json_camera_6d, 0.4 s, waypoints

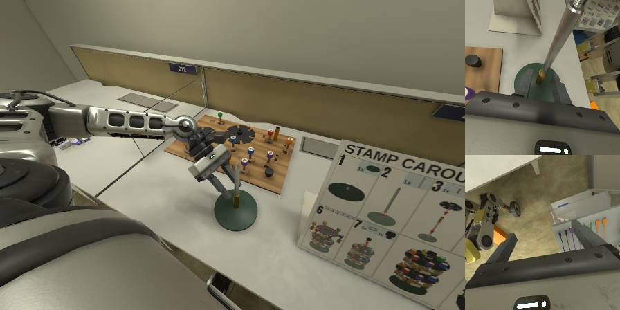R 496 395 -123, 0 71 70, 85 37 -37, 110. L -2 95 439, 61 79 12, -61 56 -56, 38. Base. Head 31 45. Camera 477, 0 -71 -70
{"right": {"position": [0.496, 0.395, -0.123], "rotation": [0.522, -0.599, 0.607, 0.853, 0.367, -0.371], "gripper": 0.110}, "left": {"position": [-0.002, 0.095, 0.439], "rotation": [0.510, -0.269, -0.817, -0.610, 0.557, -0.564], "gripper": 0.038}, "base": [0.000, 0.000, 0.000], "head": [0.549, 0.779]}

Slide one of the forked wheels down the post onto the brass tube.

{"right": {"position": [0.496, 0.395, -0.123], "rotation": [0.522, -0.599, 0.607, 0.853, 0.367, -0.371], "gripper": 0.110}, "left": {"position": [-0.038, 0.038, 0.464], "rotation": [0.629, -0.300, -0.717, -0.438, 0.626, -0.646], "gripper": 0.038}, "base": [0.000, 0.000, 0.000], "head": [0.547, 0.779]}
